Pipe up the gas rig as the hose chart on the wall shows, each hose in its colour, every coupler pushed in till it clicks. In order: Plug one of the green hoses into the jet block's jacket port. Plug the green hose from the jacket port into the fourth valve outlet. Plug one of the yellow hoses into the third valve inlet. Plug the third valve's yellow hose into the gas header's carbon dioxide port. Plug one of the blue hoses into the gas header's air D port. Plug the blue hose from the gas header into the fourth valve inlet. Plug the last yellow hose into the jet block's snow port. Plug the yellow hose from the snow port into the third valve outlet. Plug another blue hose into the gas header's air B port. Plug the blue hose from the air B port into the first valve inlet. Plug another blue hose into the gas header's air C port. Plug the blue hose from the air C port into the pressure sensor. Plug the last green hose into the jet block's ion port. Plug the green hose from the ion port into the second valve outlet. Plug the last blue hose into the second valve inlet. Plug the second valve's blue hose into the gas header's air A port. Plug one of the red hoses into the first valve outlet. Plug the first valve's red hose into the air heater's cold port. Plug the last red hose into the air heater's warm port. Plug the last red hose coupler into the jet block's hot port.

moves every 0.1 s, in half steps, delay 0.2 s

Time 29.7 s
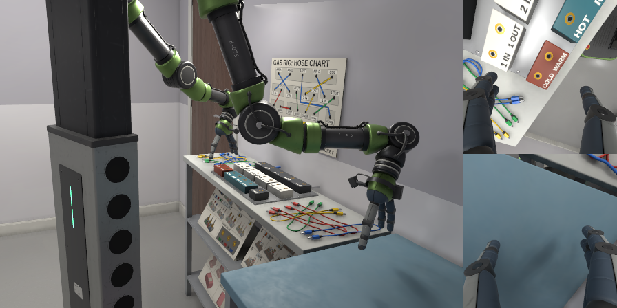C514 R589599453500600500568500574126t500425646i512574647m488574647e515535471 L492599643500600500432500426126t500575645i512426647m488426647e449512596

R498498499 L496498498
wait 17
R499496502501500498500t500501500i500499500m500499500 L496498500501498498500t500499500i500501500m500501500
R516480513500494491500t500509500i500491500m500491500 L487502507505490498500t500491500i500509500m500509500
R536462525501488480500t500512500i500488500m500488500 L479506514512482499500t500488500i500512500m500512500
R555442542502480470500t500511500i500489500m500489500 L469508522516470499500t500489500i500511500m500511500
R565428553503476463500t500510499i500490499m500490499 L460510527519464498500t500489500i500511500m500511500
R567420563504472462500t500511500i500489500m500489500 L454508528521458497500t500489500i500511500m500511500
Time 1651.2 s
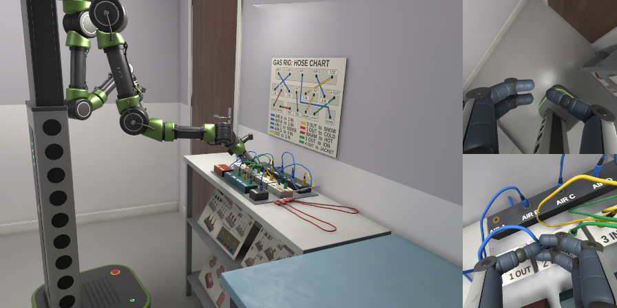C514 R526607632566573520514513402000t500493628i512508630m488498627e408556588 L369570741491594533587524457016t500517630i512484631m488484630e321557665

R500518491
R498520490
R495518488
R497518489
R498518490
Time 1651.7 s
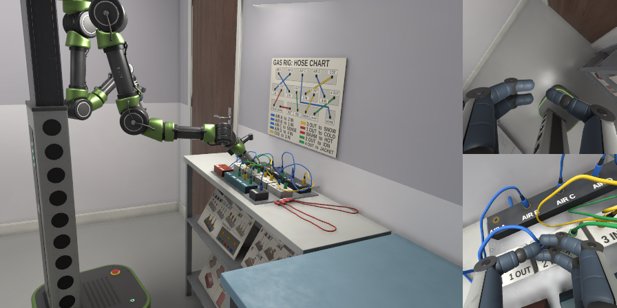C514 R526608632566573520515513402000t500493628i512508630m488498627e408556588 L369570741491594533587524457016t500517630i512484631m488484630e321557665

hold
hold
R502518492
R502520492
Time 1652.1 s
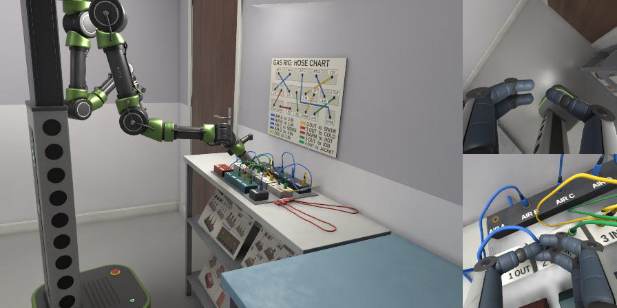C514 R525608632566573520515514402000t500493628i512508630m488498627e408556588 L369570741491594533587524457016t500517630i512484631m488484630e321557665

R498520490
R497520489
R497520487
R502520487
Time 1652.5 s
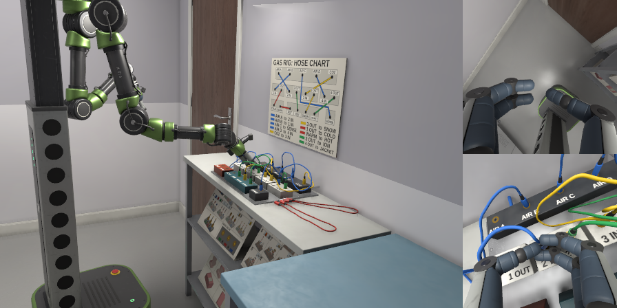C514 R525608632566573520515514402000t500493628i512508630m488498627e408556588 L369570741491594533587524457016t500517630i512484631m488484630e321557665

R505520491
R505520494
R502514496
R497512496
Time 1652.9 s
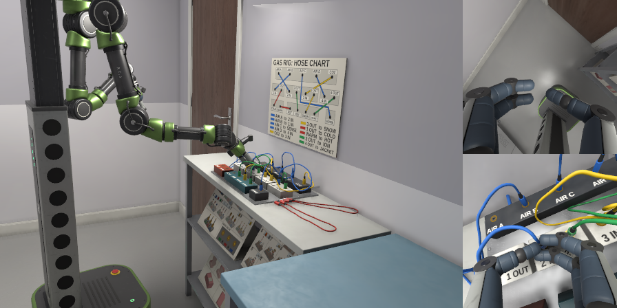C514 R526609631565573520515514402000t500493628i512508630m488498627e408556588 L369570741491594533587524457016t500517630i512484631m488484630e321557665

hold
R497512492
hold
hold
R498506495t500517487i500484491m500493494
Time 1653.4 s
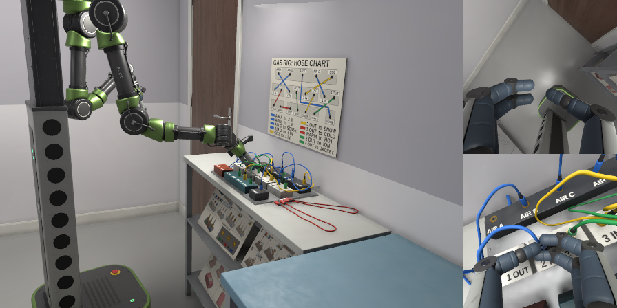C514 R526609631566573520514514402000t500493628i512508630m488498627e408556588 L369570741491594533587524457016t500517630i512484631m488484630e321557665

R499500497t500512491i500489494m500499497
R499498497t500500498i500500498m500510501
R497498496t500491501i500507500m500516503
R491494495t500489502i500508501m500516503
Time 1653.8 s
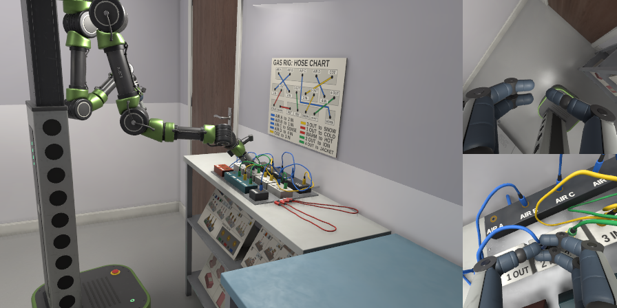C514 R526609631565573519514513402000t500493628i512508630m488499627e408556588 L369570741491594533587524457016t500517630i512484631m488484630e321557665

R482490495t500489503i500509502m500511503
R472480493t500495501i500504501
R463472490t500499501
R449464485t500501500
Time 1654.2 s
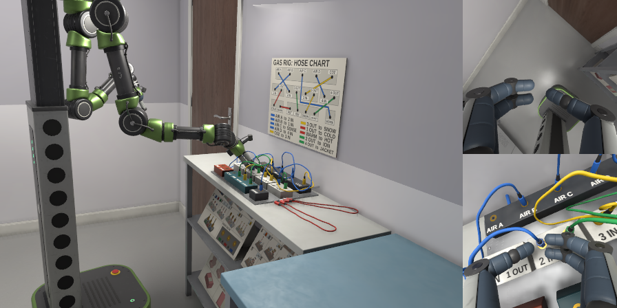C514 R524608631565573519514513402016t500482629i512516631m488515630e407556588 L370570740491594533587524457016t500517630i512484631m488484630e321557665

R439462483
R446450486499498497500
R459434493495494493500
R456414502487486482500
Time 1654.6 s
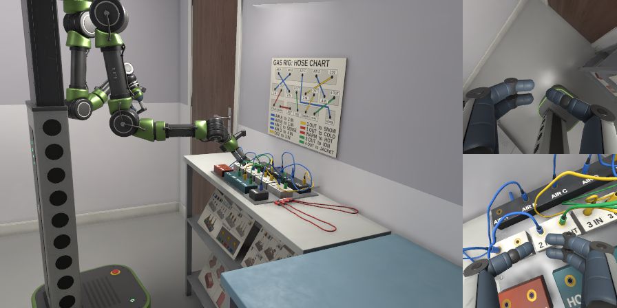C514 R515602628565573519514513402016t500482630i512517631m488516631e396557586 L369570741491594533587524457016t500517630i512484631m488484630e321557665

R445404510480478474500
R433408517471472465500
R431418521467468459500
R436438524466464456500
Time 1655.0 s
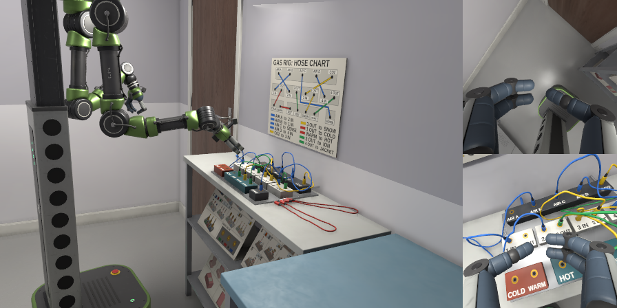C514 R509589629571568519523504403016t500482630i512517631m488516631e390558585 L370570741490594533587524457016t500517630i512484631m488484630e321557665

R448454527465462455500
R460468531465462455500
R468476533465462455500
R472484533466460456500
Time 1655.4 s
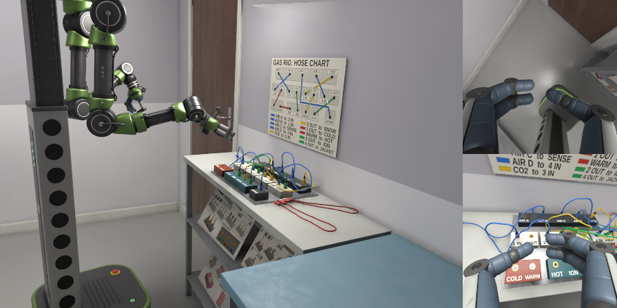C514 R499578633582553522540477411016t500482630i512517631m488516631e379557582 L369570741491594533587524457016t500517630i512484631m488484630e321557665

R474486534466460456500
R476490533466458456500
R480490535466458456500
R482492536468458457500
